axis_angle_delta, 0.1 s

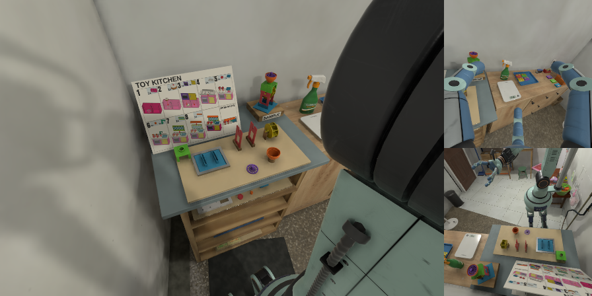R 166 -440 412, 71 -68 -18, -70 -69 -19, 123, tips 0 -70 147, 60 35 147, -60 35 147. Camera 42 166 634, 58 -38 -72, -55 -84 0

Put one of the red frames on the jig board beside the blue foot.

position: 3.4 1.2 -2.4; rotation: 0.70 0.35 0.62 8.9; gripper: 10.6; thumb: 0.0 0.6 0.0; index: -1.0 -0.6 0.0; middle: 1.0 -0.5 0.0
